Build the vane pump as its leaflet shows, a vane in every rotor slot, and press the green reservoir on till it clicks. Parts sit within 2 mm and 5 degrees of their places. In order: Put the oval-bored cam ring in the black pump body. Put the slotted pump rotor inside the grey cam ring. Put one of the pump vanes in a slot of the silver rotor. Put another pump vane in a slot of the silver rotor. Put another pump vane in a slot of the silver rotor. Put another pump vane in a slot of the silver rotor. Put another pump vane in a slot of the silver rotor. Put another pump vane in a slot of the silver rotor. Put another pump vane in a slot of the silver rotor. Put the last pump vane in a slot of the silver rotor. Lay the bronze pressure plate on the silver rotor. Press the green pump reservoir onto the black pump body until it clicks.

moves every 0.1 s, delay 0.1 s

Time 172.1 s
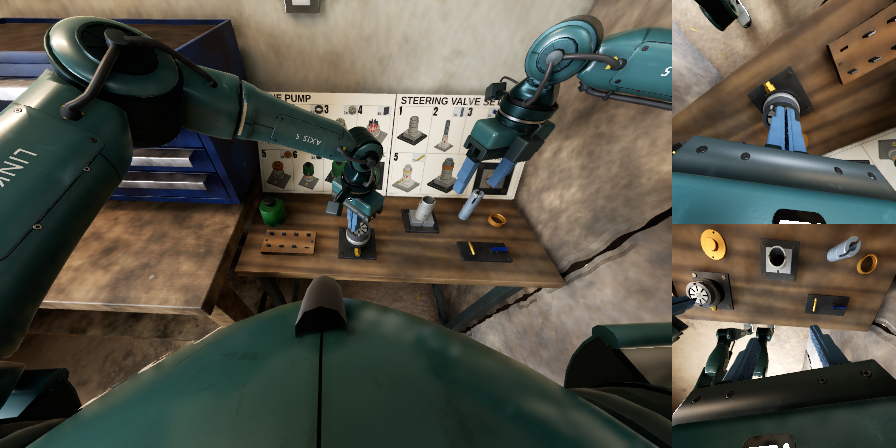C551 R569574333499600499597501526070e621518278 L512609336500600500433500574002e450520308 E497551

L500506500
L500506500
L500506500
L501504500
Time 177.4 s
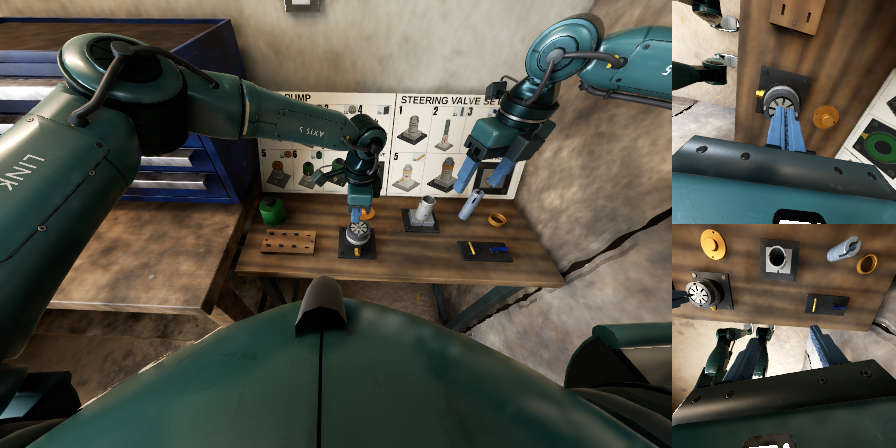C551 R569574333499600499597501526070e621518278 L515605339499600500504500600002e452523308 E497551

L505507500
hold
hold
L500500500
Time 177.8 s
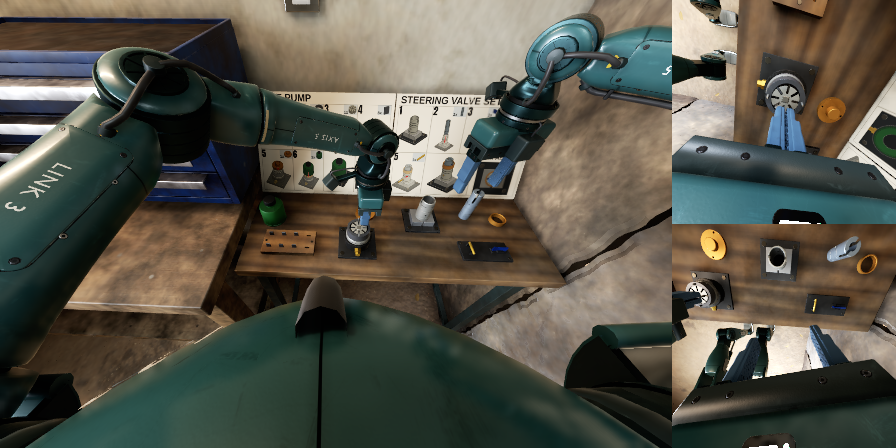C551 R569574333499600499597501526070e621518278 L519607339499600500504500600002e456525308 E497551

L500501500
L501503500500501500500
L501505500
L500506500
L499506500
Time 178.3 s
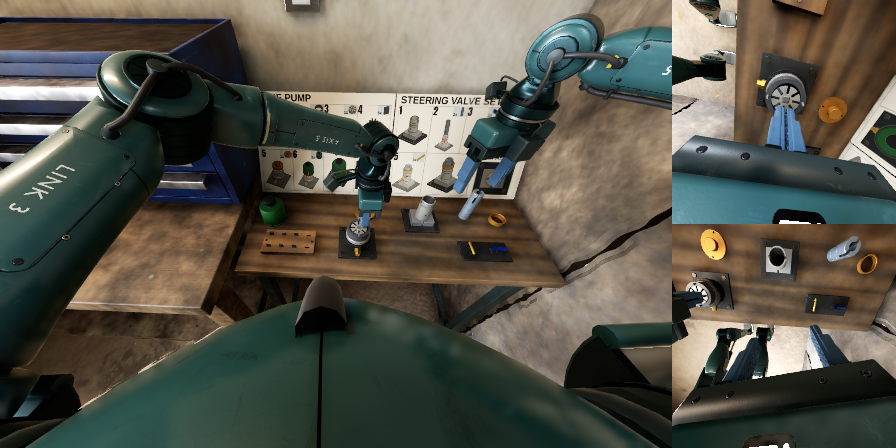C551 R569574333499600499597501526070e621518278 L519608339499600500505500600002e456526308 E497551

L499506500
L500506500
L500506500
L500506500
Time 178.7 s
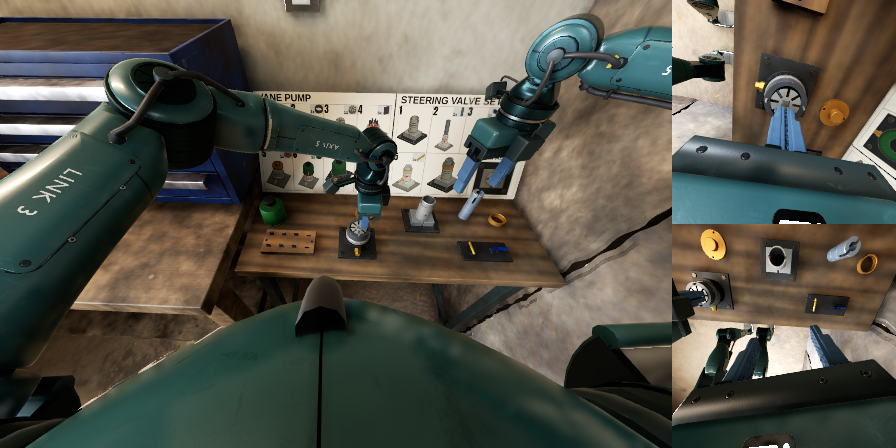C551 R569574333499600499597501526070e621518278 L519611339499600500505500600002e456528308 E497551

L500504500
hold
hold
L500500500500500500510
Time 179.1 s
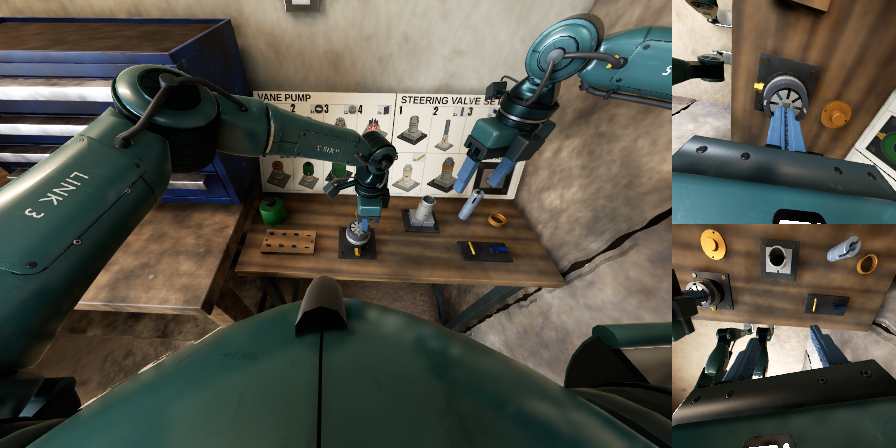C551 R569574333499600499597501526070e621518278 L519612339499600500505500600002e456529308 E497551

L500500500500500500507
hold
L499494500
L497486500500500500506
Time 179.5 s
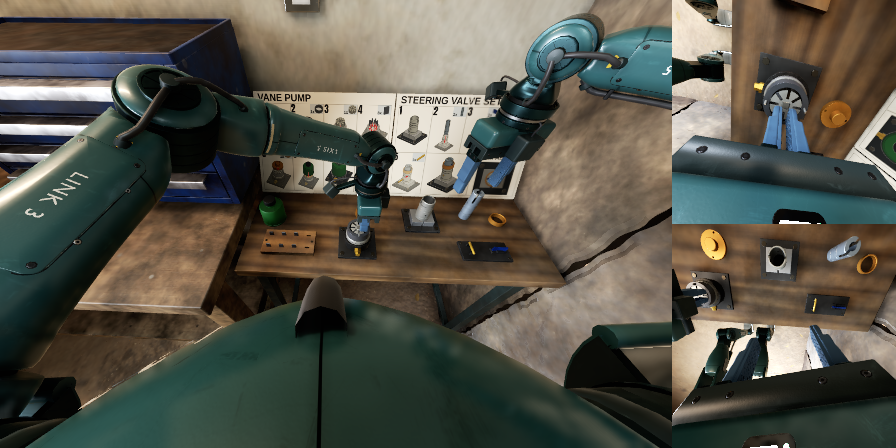C551 R569574333499600499597501526070e621518278 L519612339499600500505500600008e456529308 E497551

L488484501
L475488502
L459496504
L446506506
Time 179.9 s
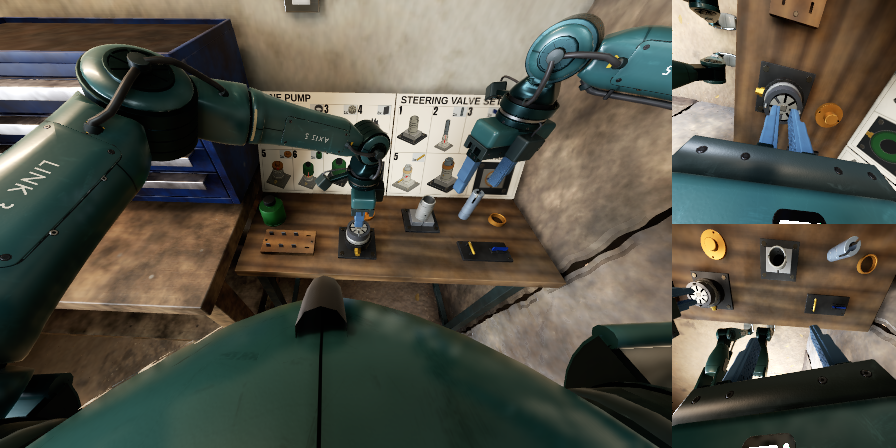C551 R569574333499600499597501526070e621518278 L513607339499600500505500600014e450524309 E497551

L441514506
L440519506499500500500e454502495
L443521505e460504494
L449523505e467508494
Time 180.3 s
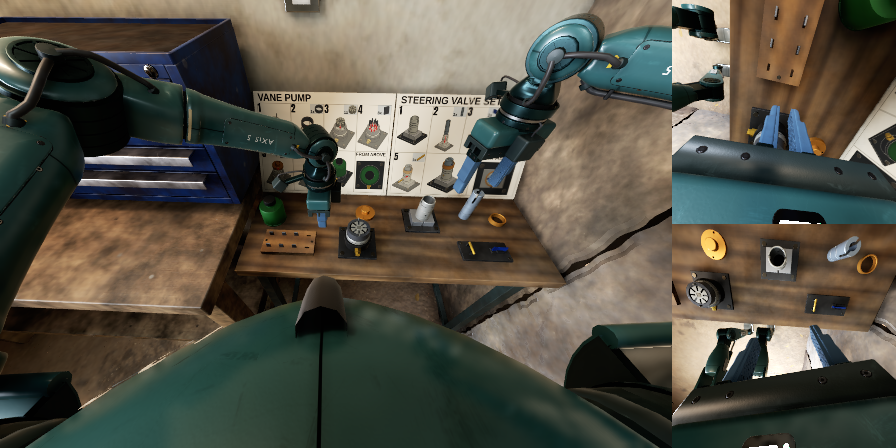C551 R569574333499600499597501526070e621518278 L489612342500600500505500600014e431523308 E497551

L463521503
L478518502
L491511501
hold
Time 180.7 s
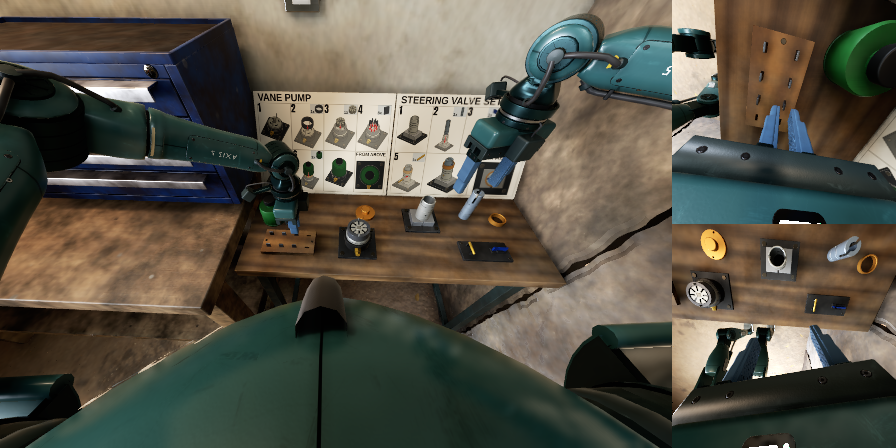C551 R569574333499600499597501526070e621518278 L473620344500600500505500600014e420527306 E497551

hold
L500501500
L500506500
L500510499
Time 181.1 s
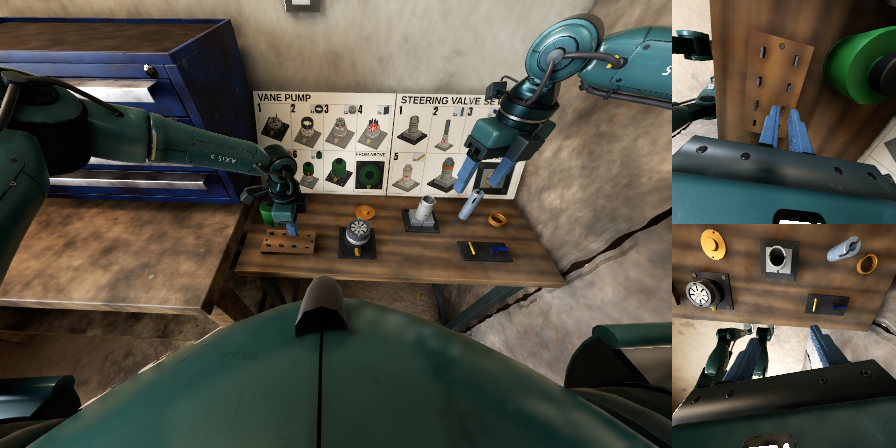C551 R569574333499600499597501526070e621518278 L472622344500600500505500600014e420528306 E497551

L500508499
L500503500500500500486
hold
L501500500
hold
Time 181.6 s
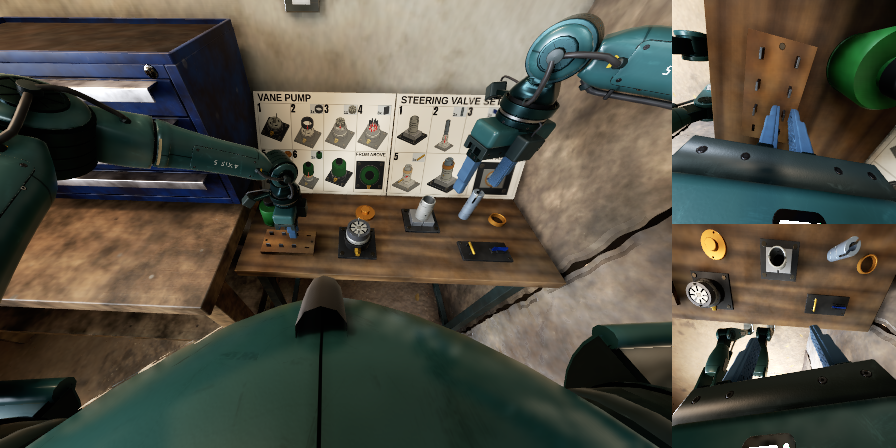C551 R569574333499600499597501526070e621518278 L472625344499600500505500600014e420530306 E497551

hold
hold
L500498500
L501490500501498500500
